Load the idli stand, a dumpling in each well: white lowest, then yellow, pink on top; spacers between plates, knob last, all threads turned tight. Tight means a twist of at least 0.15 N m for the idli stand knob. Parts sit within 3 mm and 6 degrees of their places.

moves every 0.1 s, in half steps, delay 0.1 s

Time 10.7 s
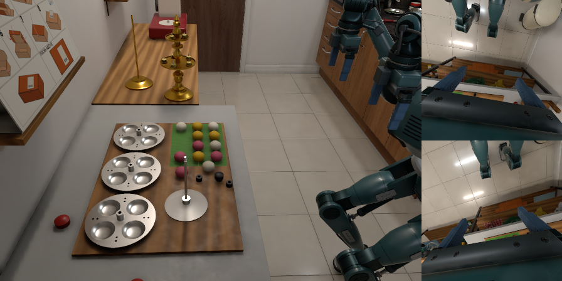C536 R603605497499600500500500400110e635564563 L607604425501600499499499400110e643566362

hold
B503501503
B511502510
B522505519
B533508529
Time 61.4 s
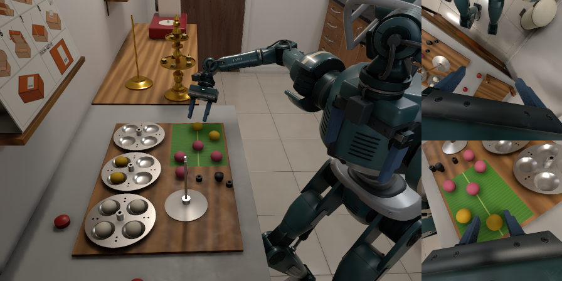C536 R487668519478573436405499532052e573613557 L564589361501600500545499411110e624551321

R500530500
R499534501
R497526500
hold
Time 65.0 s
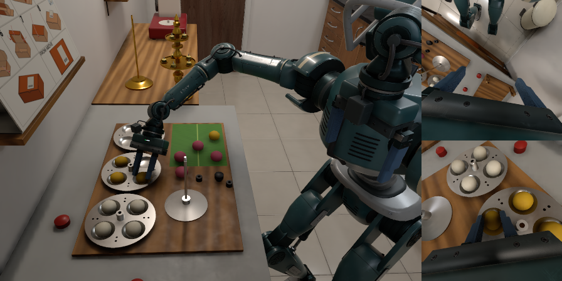C536 R446673441478573436405500532036e511606521 L564589361501600500545499411110e624551321

hold
R500500500500500500516
hold
hold
hold
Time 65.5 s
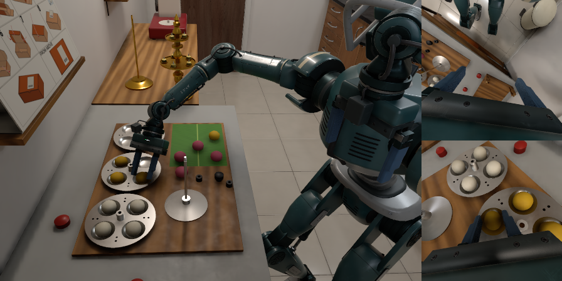C536 R446673441478573436405500532052e511606521 L563589361501600500545499411110e624551321

R501490501
R504474504
R519464521500496500500
R543466548500490500500
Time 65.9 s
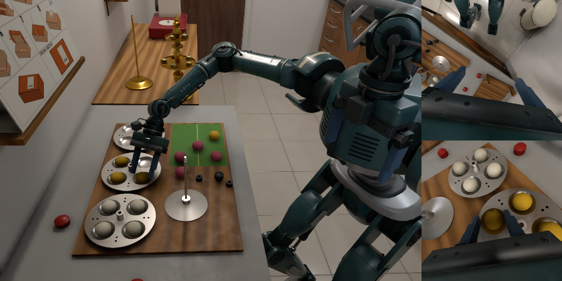C536 R447669441478573436405500531052e513604524 L563589361501600500545499411110e624551321

R560478567500488500500
R568492573500486500500
R571500576500486500500
R571502576499486499500
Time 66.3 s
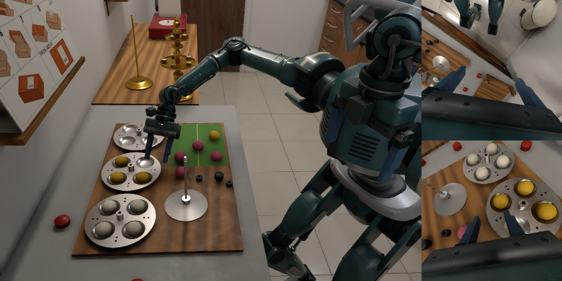C536 R460666456484573434403499522052e528605540 L563589361501600500545499411110e624551321

R571502576499486499500
R571502576500486500500
R572504578501486499500e581514540
R572504578500484497500e582522534
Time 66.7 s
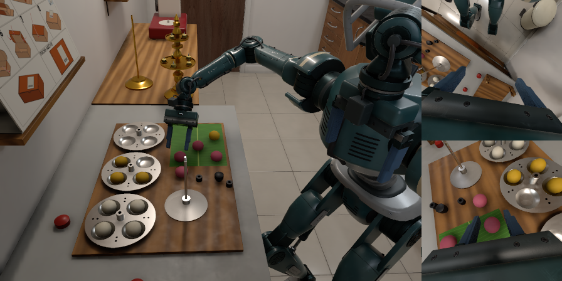C536 R476666473491573433401499512052e545607550 L563589361501600500545499411110e624552321

R571502576499484499500e580518530
R571502576500486500500e584514525
R569504578501486499500e581514519
R568502576500486500500
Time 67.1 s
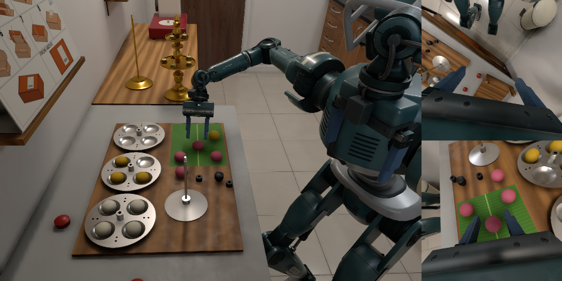C536 R492667490498573432400499502052e564611556 L563589361501600500545499411110e624551321

R560502567500488500500
R544502549500490497500
R525502528500494497500
R511502512
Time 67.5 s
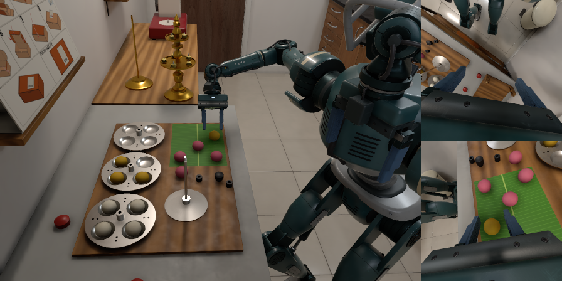C536 R504667503504573432400499493052e574612557 L564589361501600500545499411110e624551321

hold
hold
R499514499
R497528500
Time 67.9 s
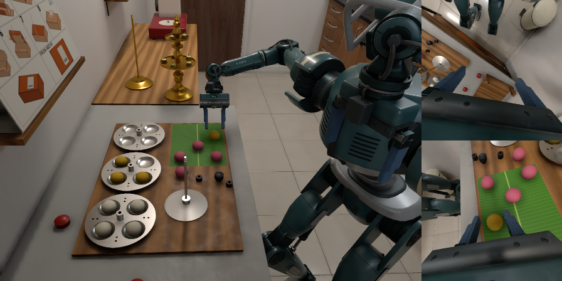C536 R505668504504573432400499493052e574612557 L563589361501600500545499411110e624551321

R499534501
R500530500e493510498
R500518500
hold
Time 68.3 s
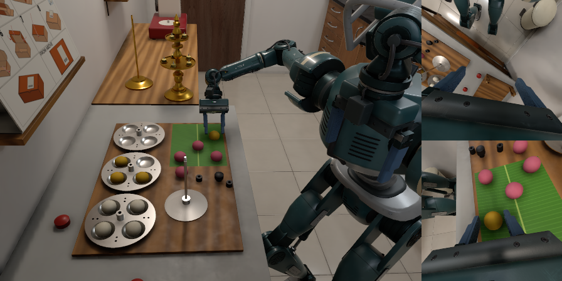C536 R504674504505573432400500493052e572613557 L563589361501600500545499411110e624551321

hold
R500500500
R500500500500500500483
hold
hold
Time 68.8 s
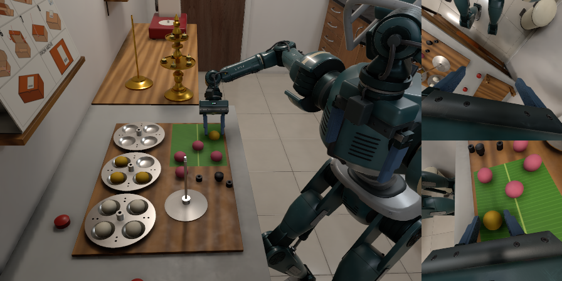C536 R504675504504573432400500493044e572613557 L563589361501600500545499411110e624551321

hold
R499496499
R496480496
R489464491
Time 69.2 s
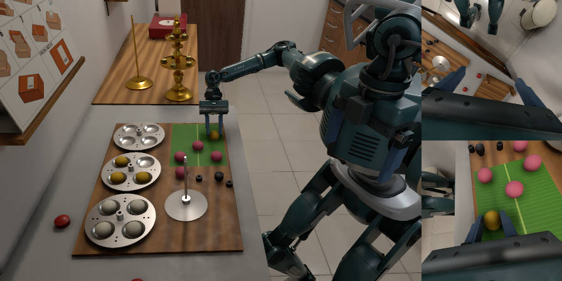C536 R504674504504573432400500493036e572613557 L563589361501600500545499411110e624551321

R462460472
R432464451
R416472438
R413482436
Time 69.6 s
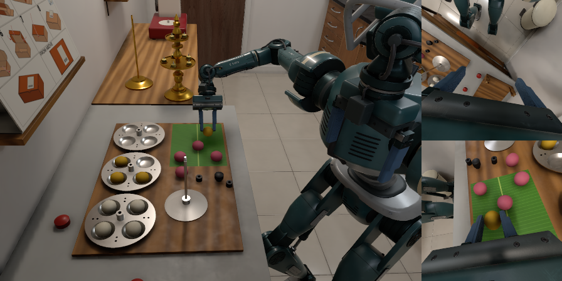C536 R493666496505573432400500493035e559610555 L563589361501600500545499411110e624551321

R412490434
R413496436
R413500436
R410504435
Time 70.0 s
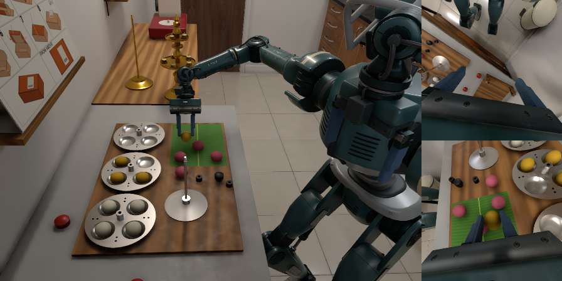C536 R474663482505573432400500493035e536606546 L563589361501600500545499411110e624551321

R412510437
R413514436e413490420 Le500502500
R416520438
R425524446
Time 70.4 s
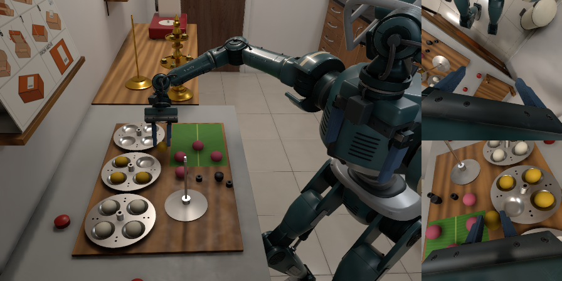C536 R454666467505573432400500492035e516604528 L563589361501600500545499411110e624551321

R454536466
R478538487
R493524498
R499508501
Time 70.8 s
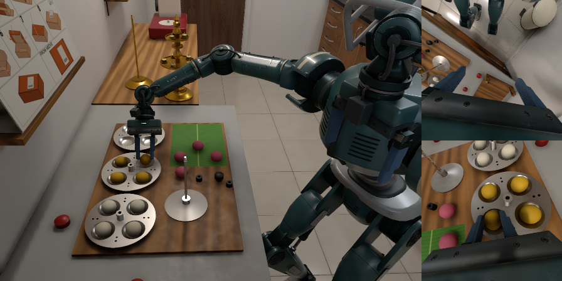C536 R445673461505573432400500493035e510608519 L563589361501600500545499411110e624551321

hold
hold
R500500500500500500517
hold
